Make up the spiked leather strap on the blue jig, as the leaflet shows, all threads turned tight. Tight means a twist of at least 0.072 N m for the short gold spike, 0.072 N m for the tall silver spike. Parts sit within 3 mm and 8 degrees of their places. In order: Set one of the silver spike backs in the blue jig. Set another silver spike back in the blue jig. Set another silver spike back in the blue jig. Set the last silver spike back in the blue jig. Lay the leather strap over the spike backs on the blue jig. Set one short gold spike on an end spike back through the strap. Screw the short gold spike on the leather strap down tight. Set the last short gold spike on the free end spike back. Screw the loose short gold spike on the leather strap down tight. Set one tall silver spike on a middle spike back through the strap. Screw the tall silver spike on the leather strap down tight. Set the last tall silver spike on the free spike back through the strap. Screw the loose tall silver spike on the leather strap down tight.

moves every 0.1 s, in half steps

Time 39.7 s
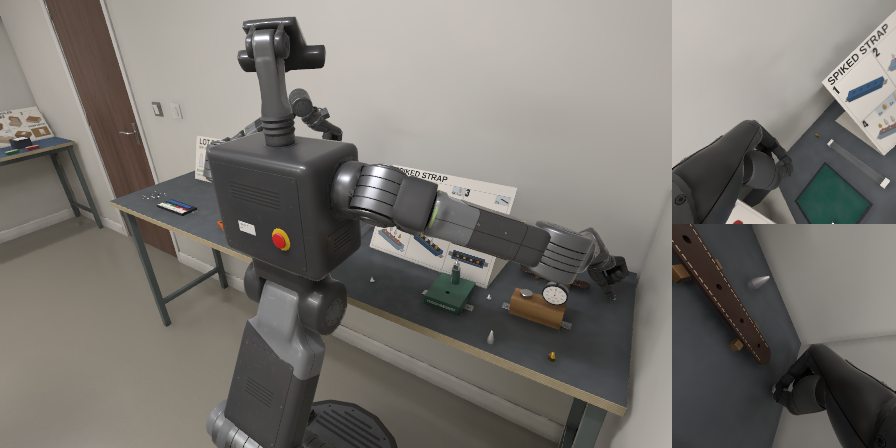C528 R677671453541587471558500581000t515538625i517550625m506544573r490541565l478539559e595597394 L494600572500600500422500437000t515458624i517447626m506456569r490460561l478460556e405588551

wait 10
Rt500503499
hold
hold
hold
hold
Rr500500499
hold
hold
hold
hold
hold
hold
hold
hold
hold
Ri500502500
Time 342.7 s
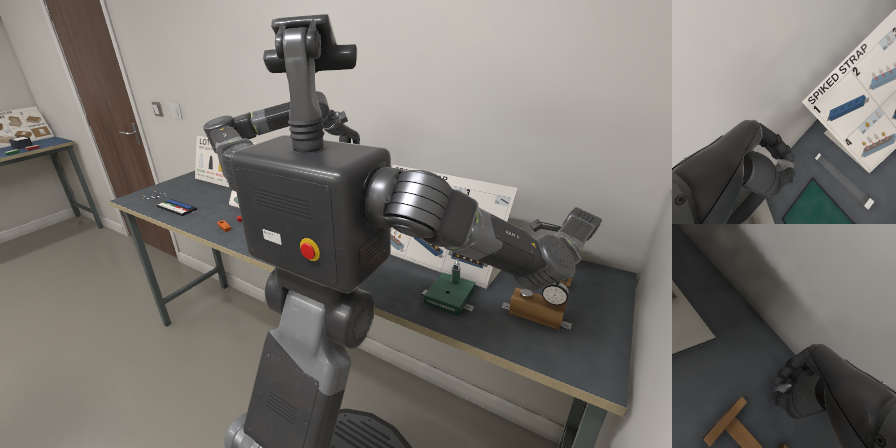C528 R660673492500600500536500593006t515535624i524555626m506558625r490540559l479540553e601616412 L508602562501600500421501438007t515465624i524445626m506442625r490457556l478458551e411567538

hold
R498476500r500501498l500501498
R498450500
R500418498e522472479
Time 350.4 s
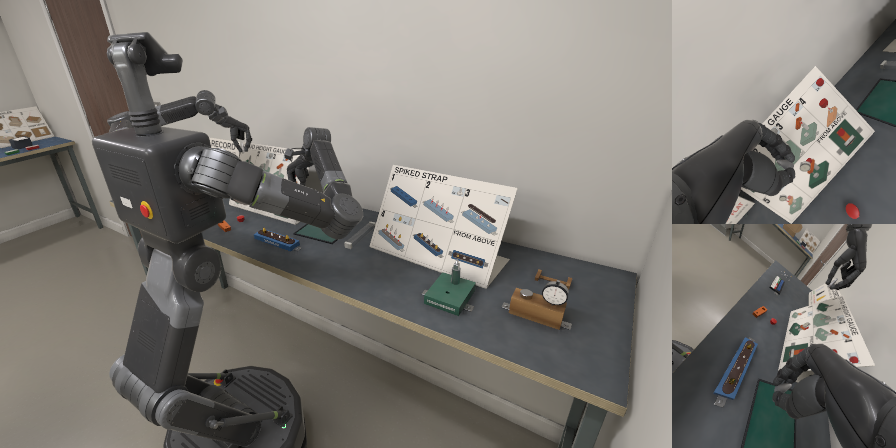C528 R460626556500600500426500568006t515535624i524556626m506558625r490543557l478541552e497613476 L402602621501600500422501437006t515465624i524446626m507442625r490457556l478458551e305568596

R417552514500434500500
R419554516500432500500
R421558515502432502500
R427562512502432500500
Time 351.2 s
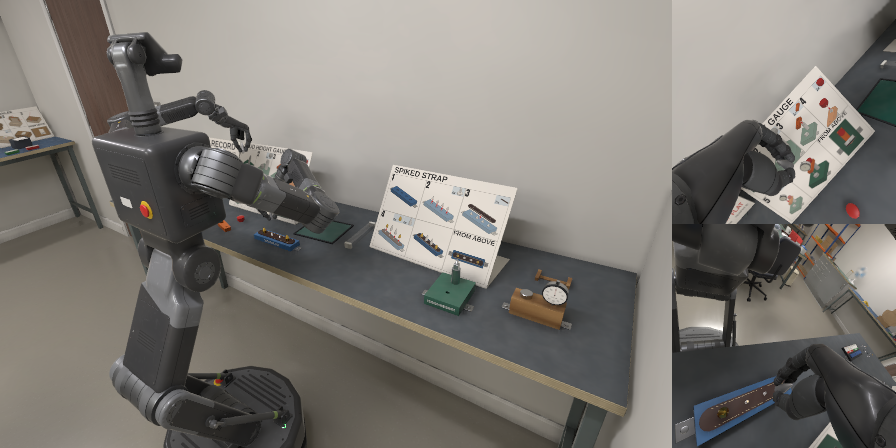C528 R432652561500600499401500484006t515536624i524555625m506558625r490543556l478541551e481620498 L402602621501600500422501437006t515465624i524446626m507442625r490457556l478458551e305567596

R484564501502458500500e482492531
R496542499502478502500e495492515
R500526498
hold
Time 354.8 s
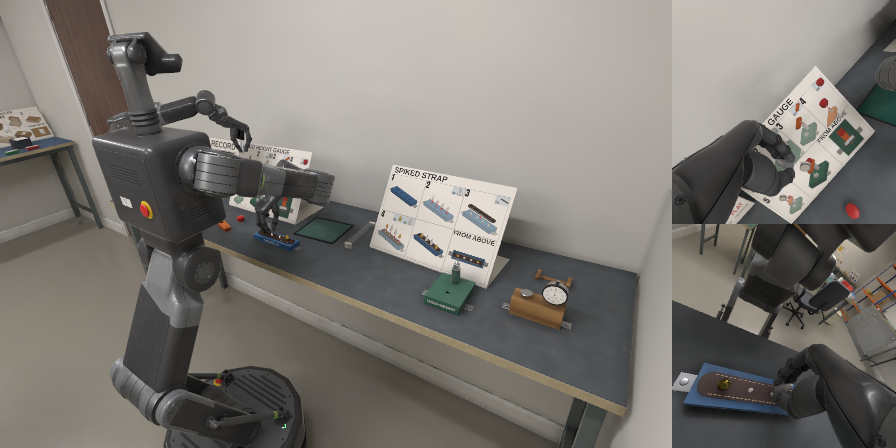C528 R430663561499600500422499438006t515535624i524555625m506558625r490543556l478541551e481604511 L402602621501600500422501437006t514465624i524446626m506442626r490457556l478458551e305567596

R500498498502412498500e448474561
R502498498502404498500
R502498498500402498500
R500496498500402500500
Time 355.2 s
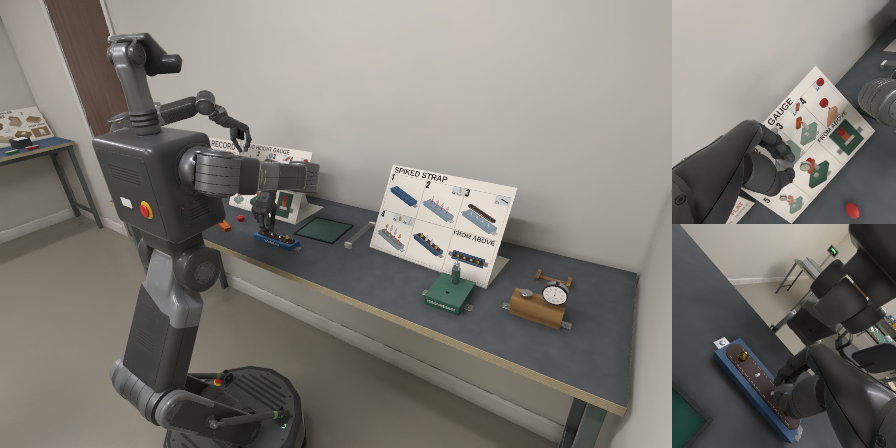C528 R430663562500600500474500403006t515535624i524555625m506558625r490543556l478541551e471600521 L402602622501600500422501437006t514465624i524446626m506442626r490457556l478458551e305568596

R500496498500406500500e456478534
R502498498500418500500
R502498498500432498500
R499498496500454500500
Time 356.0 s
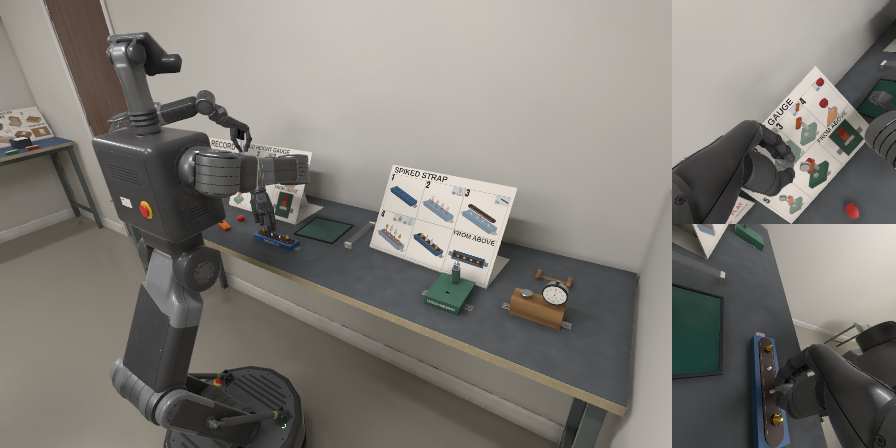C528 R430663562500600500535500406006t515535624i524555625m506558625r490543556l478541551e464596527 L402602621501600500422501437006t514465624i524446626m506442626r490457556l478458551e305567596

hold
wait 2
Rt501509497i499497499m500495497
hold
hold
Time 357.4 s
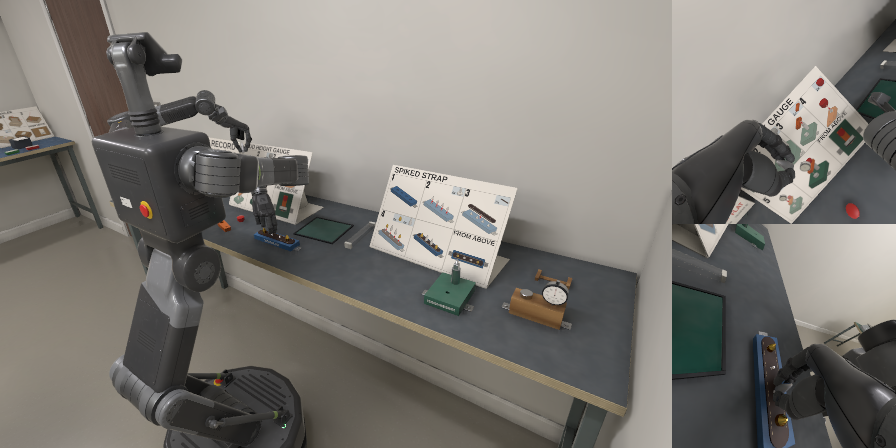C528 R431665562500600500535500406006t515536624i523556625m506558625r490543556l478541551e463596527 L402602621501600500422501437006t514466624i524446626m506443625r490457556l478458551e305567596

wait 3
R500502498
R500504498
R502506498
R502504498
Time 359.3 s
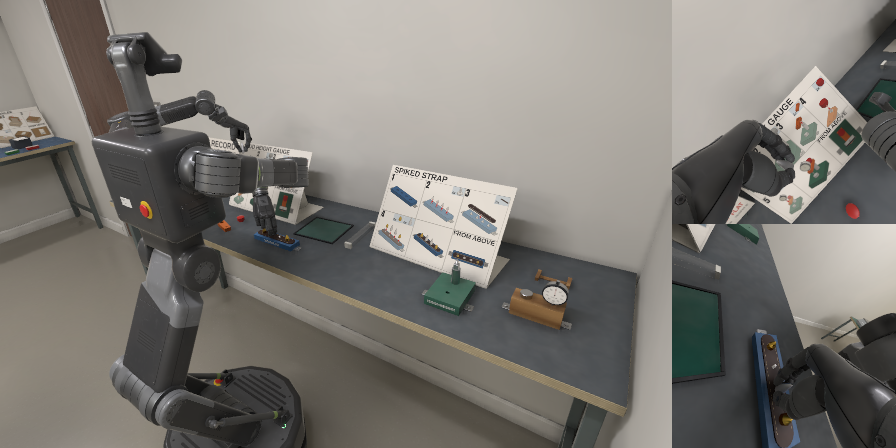C528 R431666562500600500527500404006t515536624i523555626m506558625r490543556l478541551e463598526 L402602621501600500422501437006t514466624i524446626m506443625r490457556l478458551e305567596

R501500496502570500500
R501500496500592500500
R501500496500606502500e545522463
R501500496500612502500
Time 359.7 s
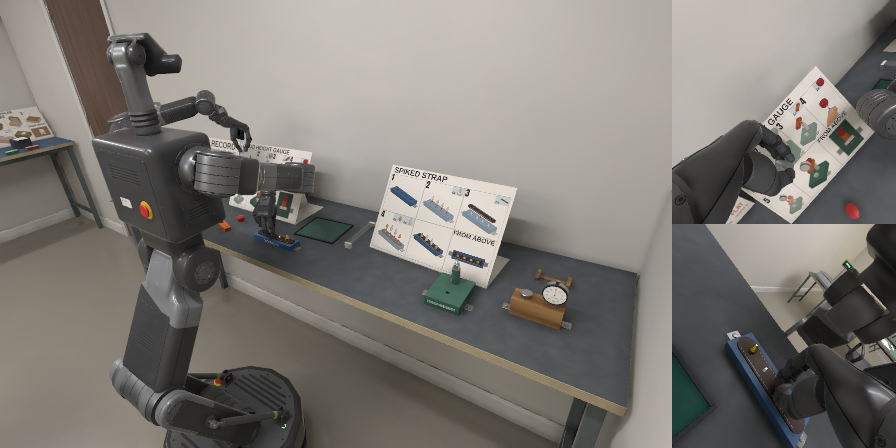C528 R431666562500600500471500404006t514535624i523555626m506558625r490543556l478541551e469601522 L402602621501600500422501437006t514466624i524446626m506443625r490457556l478458551e305568596

R501500494502614502500
R501500494500616502500e570528427
R499500496500616502500
R499500496500614502500
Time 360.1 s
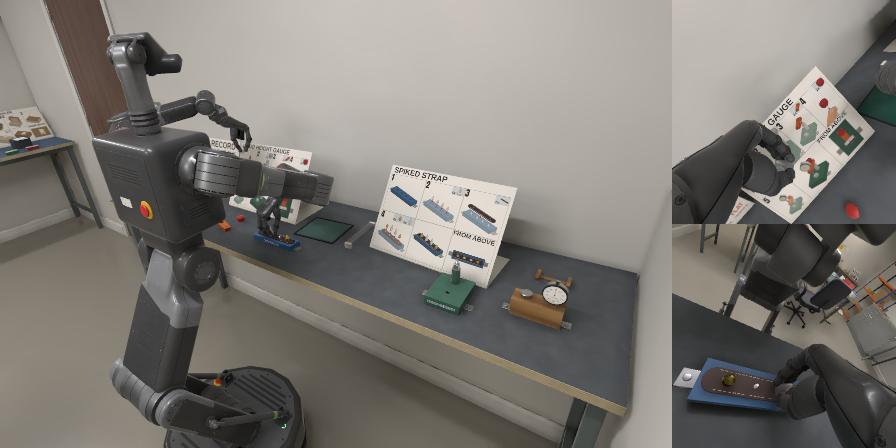C528 R431667562500600500413500451006t514535624i523555626m506558625r490543556l478541551e482606509 L402602621501600500422501437006t514466624i524446626m506443625r490457556l478458551e305567596

R499500496502616500500
R499500496502616500500e556512410
R499500496502616502500
R497500497500614502500e525530417
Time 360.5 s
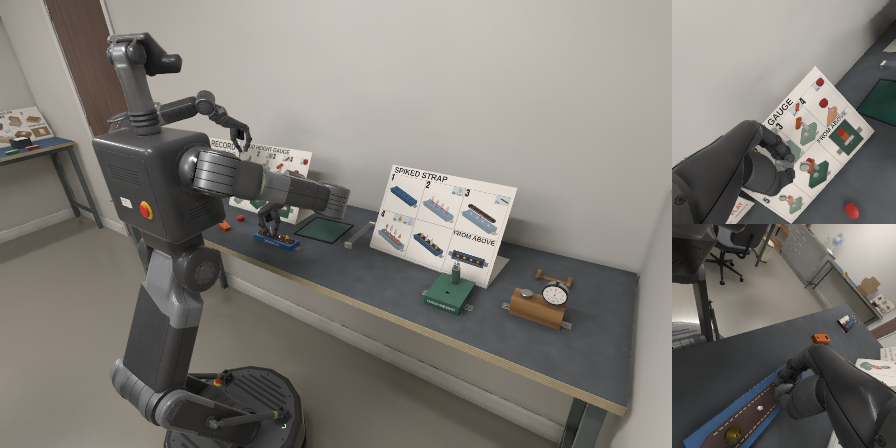C528 R430667561501600500403501525006t514535624i523555626m506558625r490543556l478541551e493609492 L402602621501600500422501437006t514466624i524446626m506443625r490457556l478458551e305568596

R497500497500612502500e489574414
R497500497502608502500e465594424
R499500496502610500500
R500500498502612500500 Lt501492498i499505498
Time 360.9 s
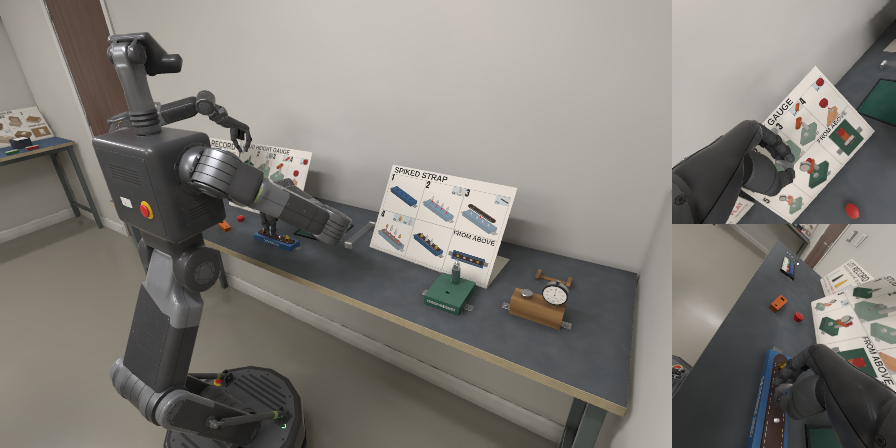C528 R430667561500600500445500584006t514535624i523554626m506558625r490543556l478541551e489623478 L402602621501600500422501437006t514466624i524446626m506443625r490457556l478458551e305568596

R498500500502614498500t502510497
R498500500502616498500
R500500500500618498500
R500500500500618500500
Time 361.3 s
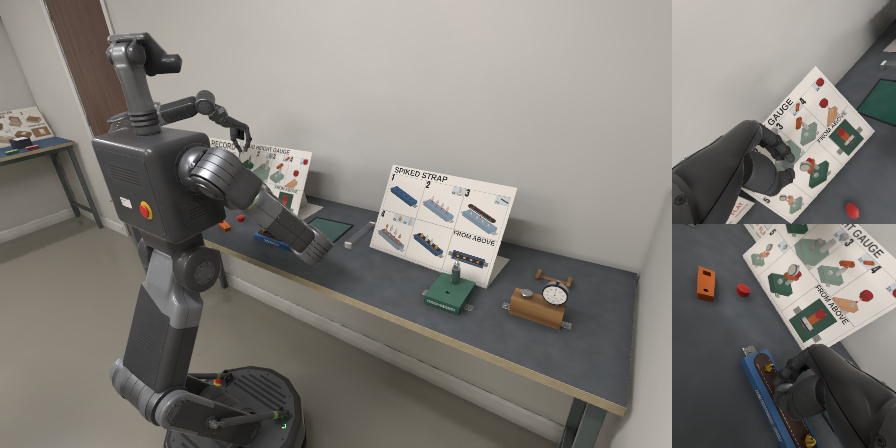C528 R430667562499600500518500598006t514535624i523554626m506558625r490543556l478541551e474637477 L402602621501600500422501437007t514466624i524446625m506443625r490457556l478458551e305568596

R500500500500616498500e393542546
R500500498500602498500
R500500498500580498500
R502500498500550498500
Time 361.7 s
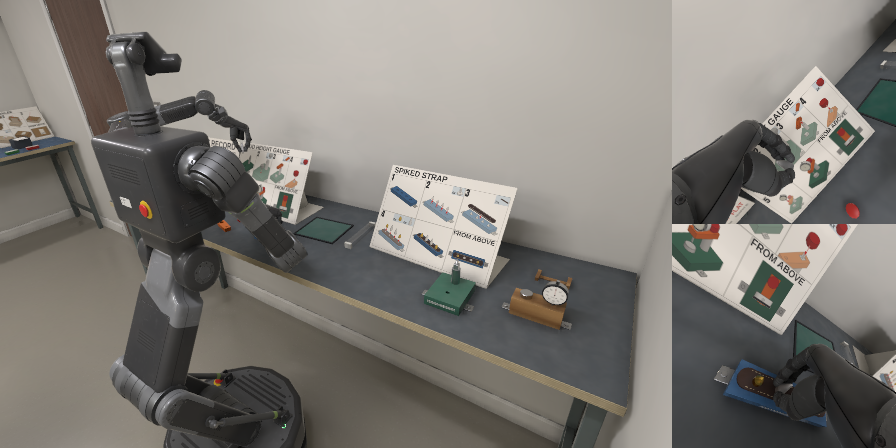C528 R430667562499600501575500566006t514535624i523554626m506558625r490543556l478541551e456644484 L402602621501600500422501437007t514466624i524446625m506443625r490457556l478458551e305567596

hold
R499500496500506498500
Rt503510497
hold
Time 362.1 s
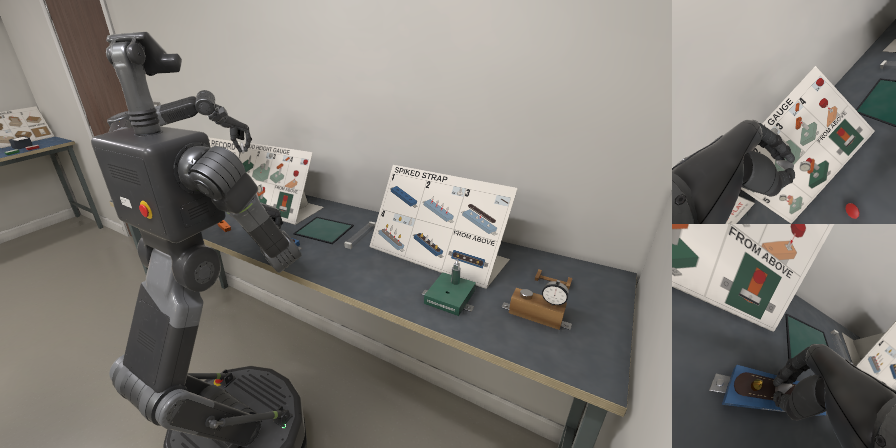C528 R430667562500600501582499558006t514536624i523555626m506558625r490543556l478541551e453644486 L402602621501600500422501437007t514466624i524446625m506443625r490457556l478458551e305567596

hold
Rt501506499i500497499m500497499
R500500498500498500500t500501500i500499500m500499500
Rt500499500i500501500m500501500
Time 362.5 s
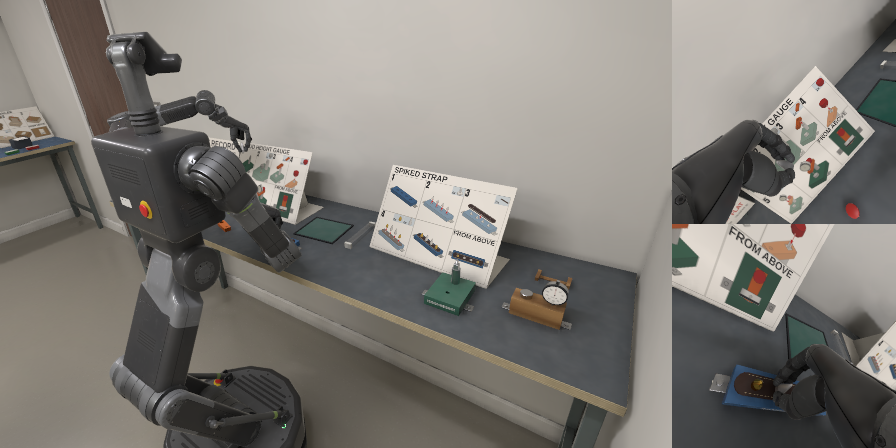C528 R430667562500600501582499558007t515535624i524555626m506558625r490543556l478541551e453644486 L402602621501600500422501437007t514466624i524446625m506443625r490457556l478458551e305567596

R502498498500496500500t500498500i499502500m500502500
R502490498500490500500t500498500i499502500m500502500e515496505
R502482498500484500500t500497500i500503500m500503500e523492503
R503480497500474500500t500495500i500510500m500506500r500498502l500499501
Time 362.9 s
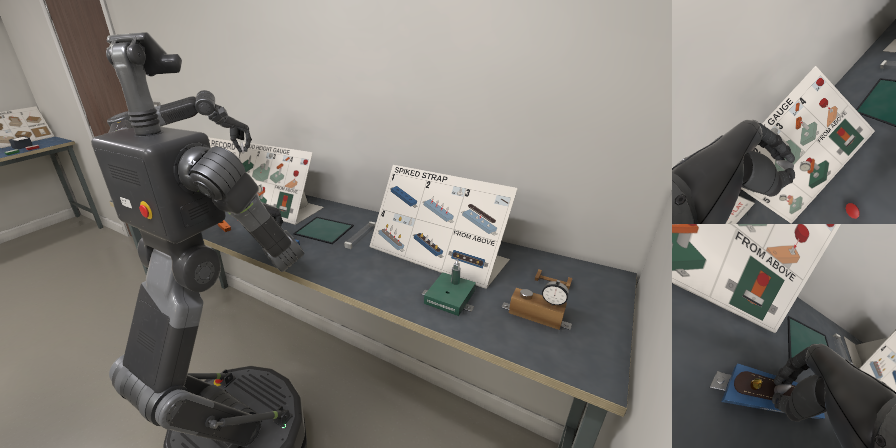C528 R430665562500600501578499563012t515532624i523558626m506561625r490543556l478541551e455643486 L402602621501600500422501437007t514466624i524446625m506443625r490457556l478458551e305568596

R502484498500462500500i500509499m500505500r500499503l500499503
R502492498500434500500i500506499r500498506
R502494498500408500500i500501500r500499504l501499506
R501496496500390500500l501500503e606454458
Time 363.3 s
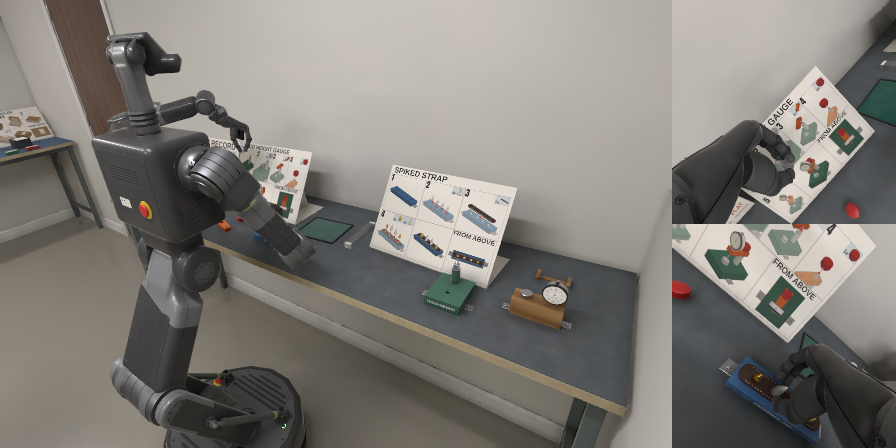C528 R430664562501600500547500588022t514529624i523566625m506566625r490541561l478540555e466640482 L402602621501600500422501437007t514466624i524446625m506443625r490457556l478458551e305567596

R501496496500384500500r500500502l500500503
R501498496500386502500r500500502l500500502
R502498498500386502500r500500502
R502496498500388502500r500500502
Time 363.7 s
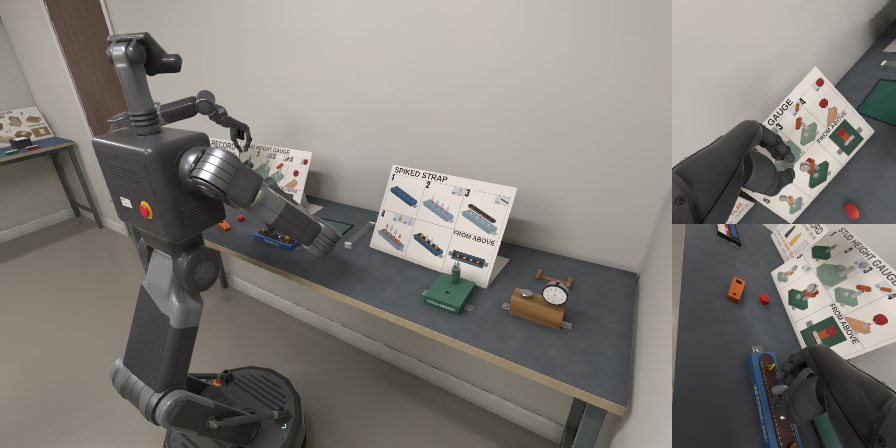C528 R430664561501600499473501596022t515528624i523566626m506566625r490541563l478540558e485628478 L402602621501600500422501437007t514466624i524446625m506443625r490457556l478458551e305567596

R502496498500390502500r500500502l501500501
R502496498501392504500
R502496500501392504500r500499501l501499501
R502496500500390502500
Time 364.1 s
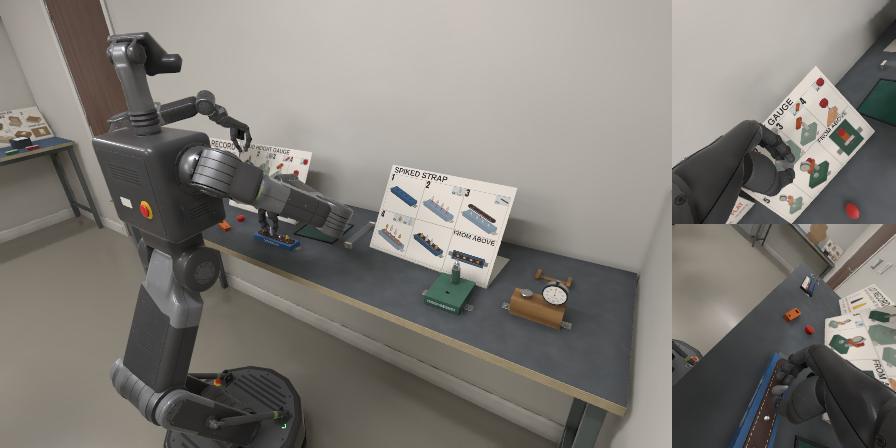C528 R430664561501600500416501554022t515528624i523566626m506566625r490541565l479539560e492616485 L402602621501600500422501437007t514466624i524446625m506443625r490457556l478458551e305567596

R500496500500386502500
R500496498500386502500
R500498498500386500500
R500498498500384500500
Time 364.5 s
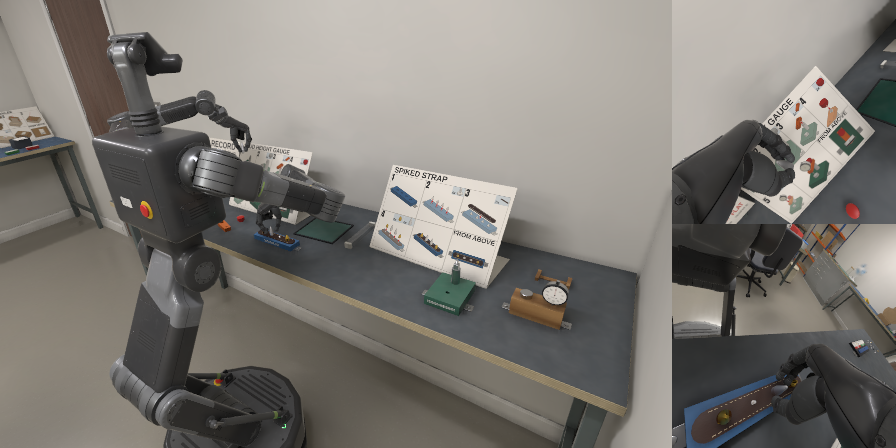C528 R431664562500600501402500481022t515528624i523566626m506566625r490540566l479539560e486612500 L402602622501600500422501437007t514466624i524446625m506443625r490457556l478458551e305567596

R500498498500386500500
R500496498500384498500
R500498498500384498500e436458582
R500498498500386498500e441442576
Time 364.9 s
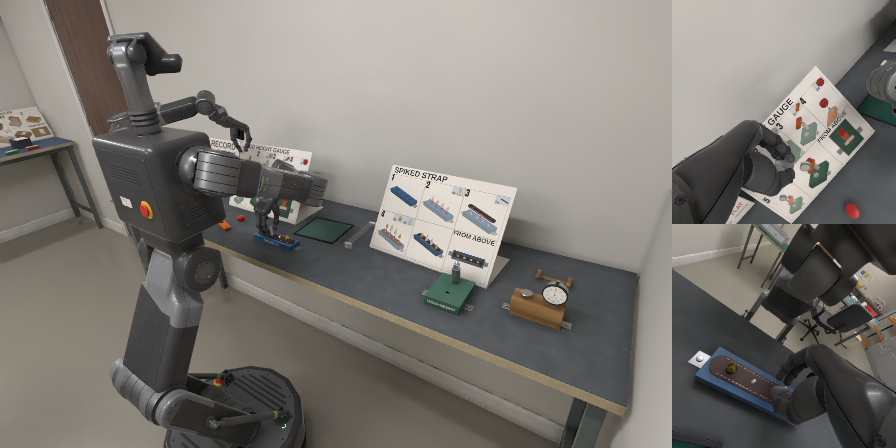C528 R430664562499600501442500418022t515528624i523566626m506566625r490540566l479539560e474606516 L402602622501600500422501437007t514466624i524446625m506443625r490457556l478458551e305567596

R502498500500386498500e445442565
R502496500500386498500
R502498498500388498500
R502500498500408498500
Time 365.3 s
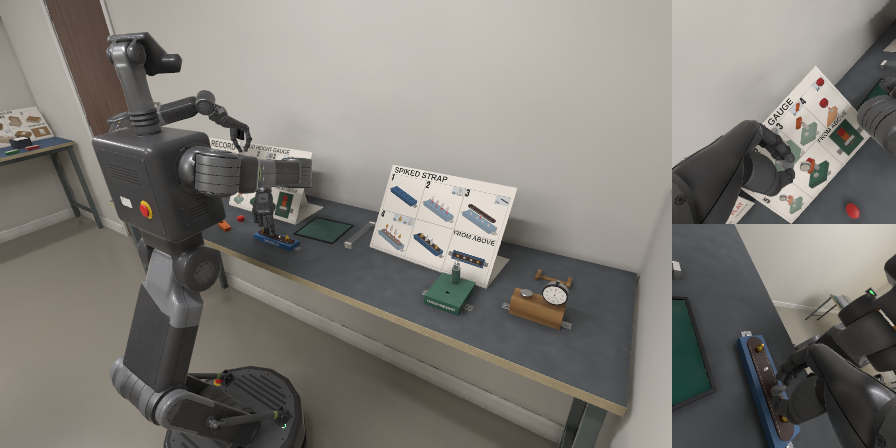C528 R430664562499600500515500401022t515528624i523566626m506566625r490540566l479539560e465597526 L402602622501600500422501437007t514466624i524446625m506443625r490457556l478458551e305567596

R502502498500436498500
R500508498500458500500
R500512498500472500500e490512500
R500510498500484500500e493516497
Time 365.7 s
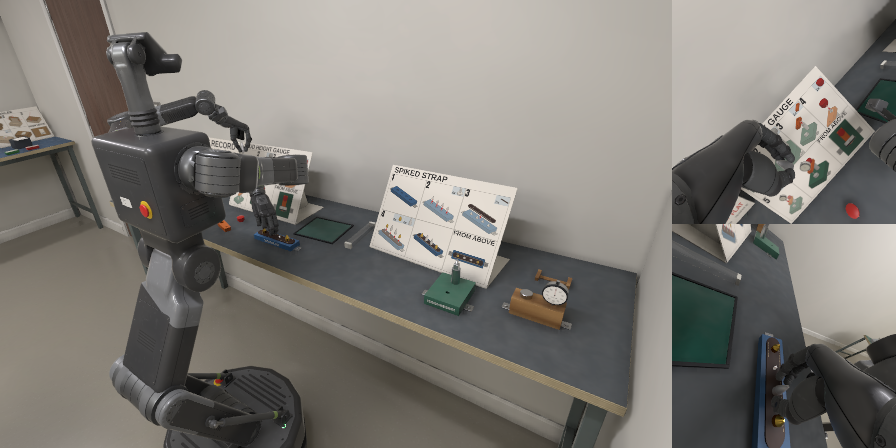C528 R431665562500600500548500412022t515528624i523566626m506566625r490540566l479539560e463597527 L402602621501600500422501437007t514466624i524446625m506443625r490457556l478458551e305567596

hold
hold
R499498496502500500500
hold
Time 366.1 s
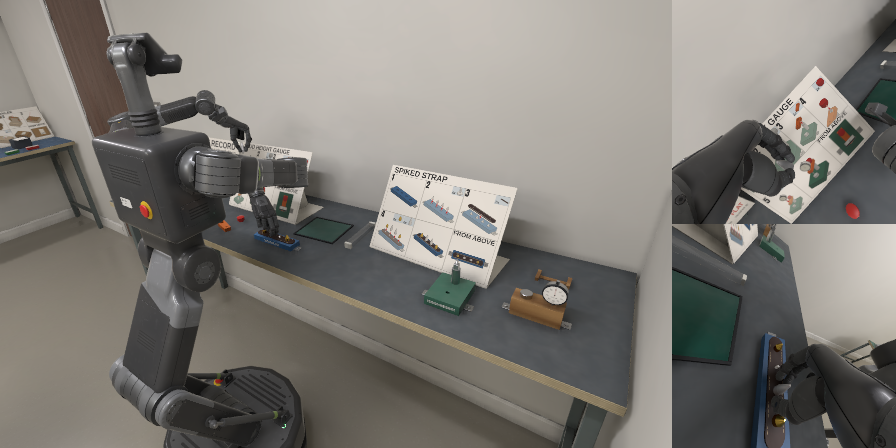C528 R430666562500600500551500414022t515528624i523566626m506566625r490540566l479539560e462598527 L402602621501600500422501437007t514466624i524446625m506443625r490457556l478458551e305568596

hold
R502498498t500504500i501494500m500496500
Rm500495500
Rt500504500i500493499m500495500
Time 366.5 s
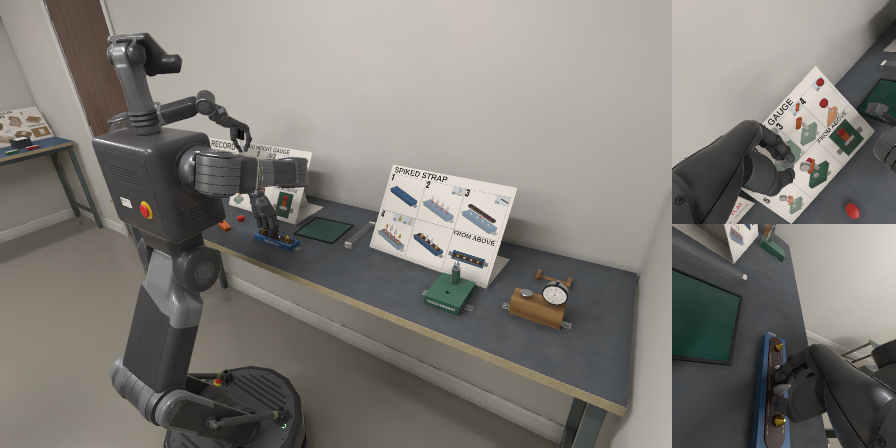C528 R431666562500600500551500414016t515531624i524561626m506562625r490540566l479539560e463598527 L402602621501600500422501437007t514466624i524446625m506443625r490457556l478458551e305568596

Rt500504500i500493499m500495500
Rt500504500i500494500m500495500
Rt500502500m500495500
Ri499499500m500499500
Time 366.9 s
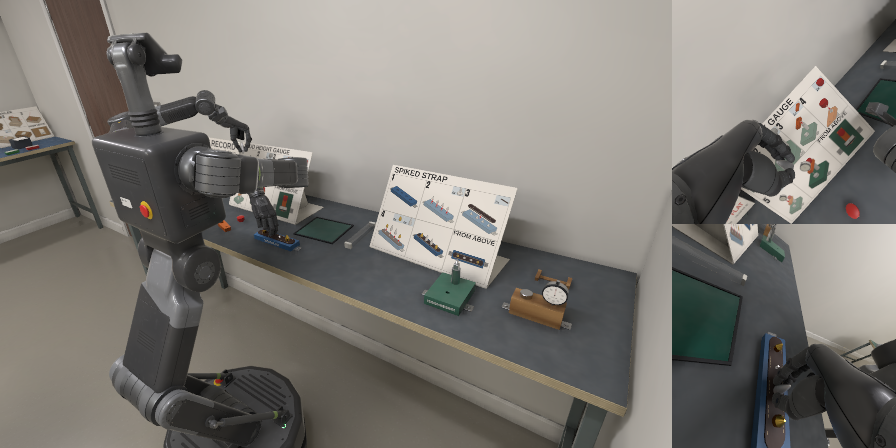C528 R431666562500600500550500414009t515533625i524556626m506558626r490540566l479539560e463598527 L402602621501600500422501437007t514466624i524446625m506443625r490457556l478458551e305568596

Rt501506498i499498498m500498498l500500499
Rt501510497i499496498m500497498r500500497l500500498
Rt501511497i499495498m500495498l501500497
R500498498500504500500r500500497
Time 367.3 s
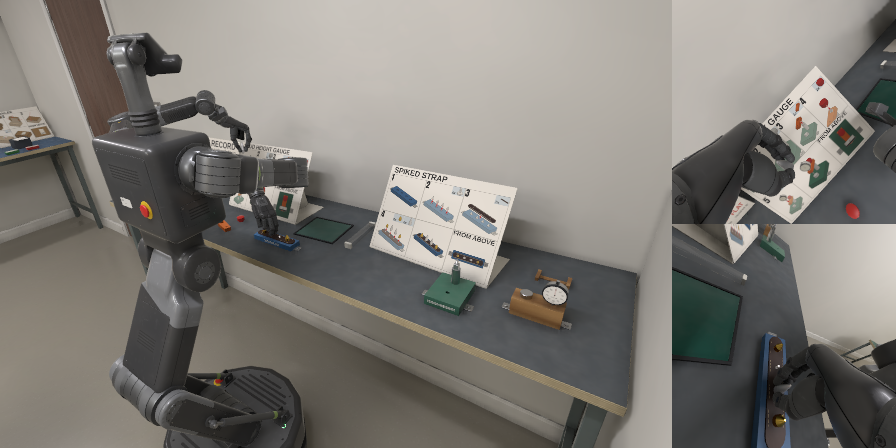C528 R431666562500600500550500414007t515535624i524556625m506557625r490540563l479539558e463598527 L402602622501600500422501437007t514466624i524446625m506443625r490457556l478458551e305568596

R501500496500518500500r500500497l501501497
R501500496500536500500r500500497
R501500496500558500500r500500497l500500498
R502500498500578500500r500500497l500500498
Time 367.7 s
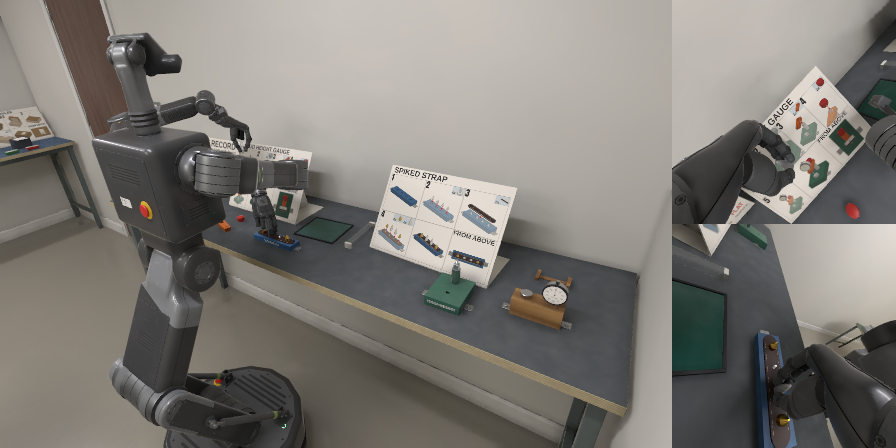C528 R431666562500600500531500405007t514535624i524555625m506557625r490540560l479539555e463600526 L402602621501600500422501437007t514466624i524446625m506443625r490457556l478458551e305568596

R501502496500598502500e526518478
R501500496500612502500r500501498l500501498e543508472
R501500496500618502500
R501500496500620500500e565520443
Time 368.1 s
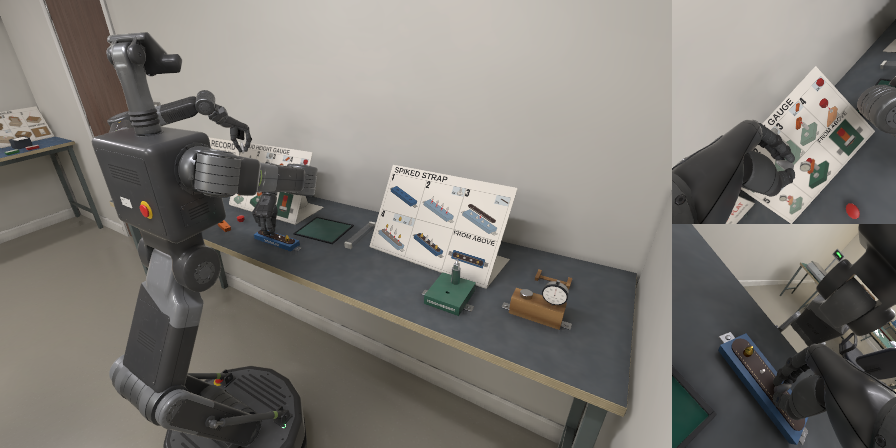C528 R431666562500600500461500408006t514535624i524555625m506557625r490540558l479540552e471603520 L402602621501600500422501437007t514466624i524446625m506443625r490457556l478458551e305567596

R499500496500620500500t502509497r499501499l500501499
R499500496500620502500
R499500496502620502500
R499500496502620502500r500501499l500501499
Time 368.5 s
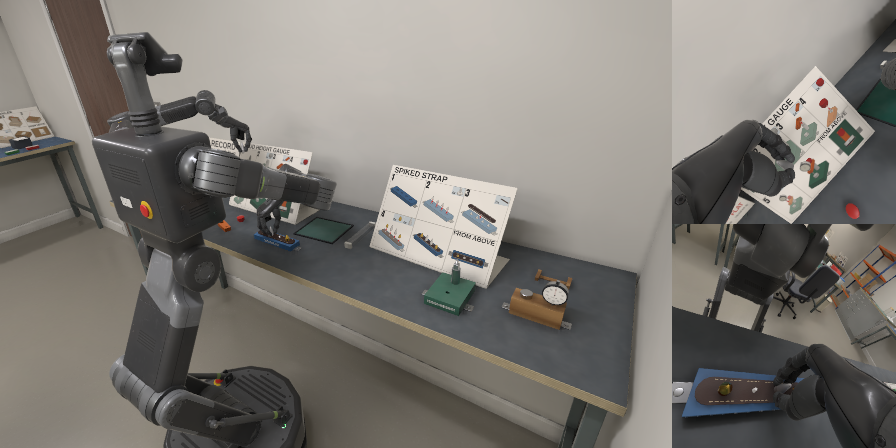C528 R431666562500600500407500464006t514535624i524555625m506557625r490541557l478541552e484608505 L402602621501600500422501437007t514466624i524446625m506443625r490457556l478458551e305567596

R499500496502620502500
R499500496502618502500
R497500497502614502500e522536413
R497500497502614502500e494562417
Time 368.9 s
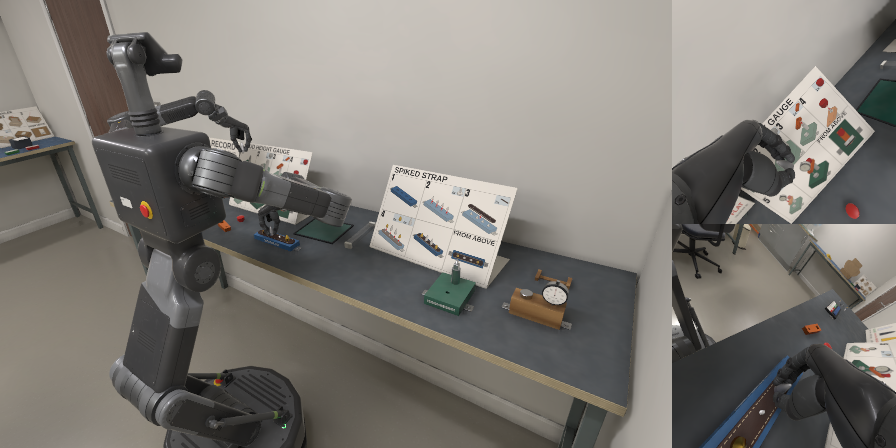C528 R430666562501600500409501541006t514535624i524555625m506557625r490542556l478542551e492613488 L402602621501600500422501437007t514466624i524446625m506443625r490457556l478458551e305567596

R499500496502612502500e476572427
R499500496502610500500
R498500498502612500500
R498500498502616500500 Lt503492498m500504498
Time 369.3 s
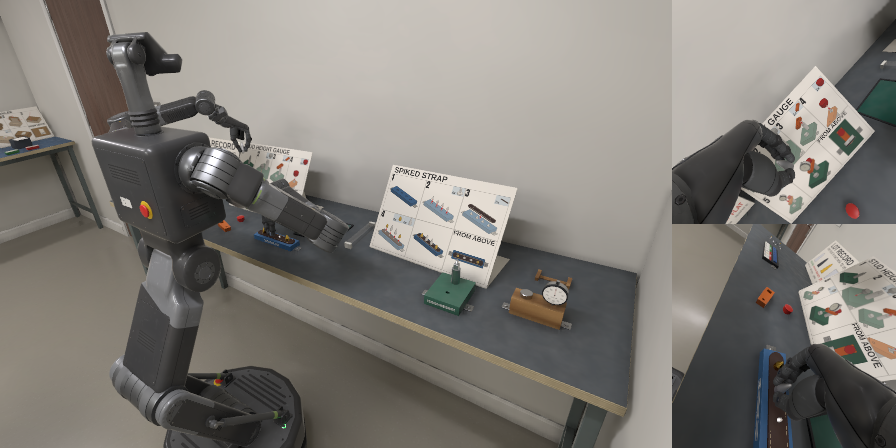C528 R430667562500600500460500592006t514535624i524555625m506557625r490542556l478542551e487626477 L402602621501600500422501437007t514466624i524446625m506443625r490457556l478458551e305567596

R500498498502620500500
R500498498500622498500
R500498500500622498500
R500498500500618498500
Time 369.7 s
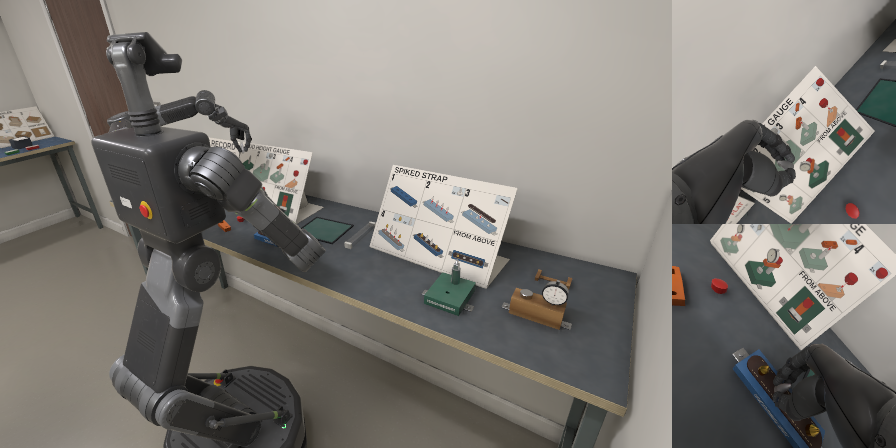C528 R430667562499600500539501592006t515535624i524555625m506557625r490542556l478542551e468640479 L402602621501600500422501437007t515466624i524446625m506443625r490457556l478458551e305567596

R500498498502600498500e402530546
R500498498500578498500
R500498498500544498500
R500498498500518498500
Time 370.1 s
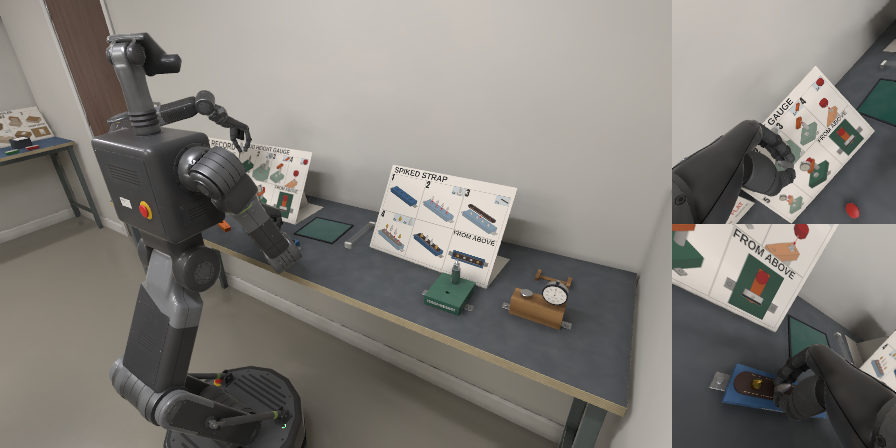C528 R430667562499600501581500559006t515535624i524555625m506557625r490542556l478542551e453645485 L402602621501600500422501437007t515466624i524446625m506443625r490457556l478458551e305568596

Lt501491498
hold
hold
Rt501505499i499498499m500498499
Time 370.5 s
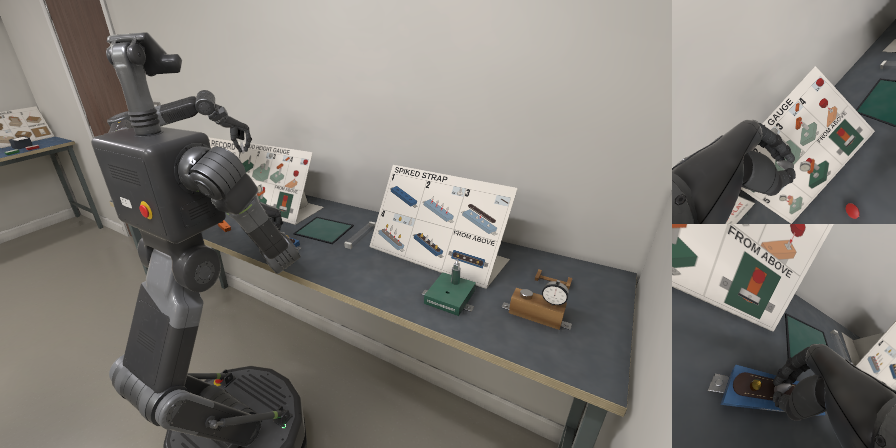C528 R430667562500600500582500558006t515535624i524555625m506557625r490542556l478542551e452645485 L402602621501600500422501437007t515466625i524446625m506443625r490457556l478458551e305568596

R500498498500498500500t501500500i500499500m500499500
Rt500499500i500501500m500501500
R502498498500496500500t500498500i500502500m500502500
R502492498500492500500t500498500i500502500m500503500
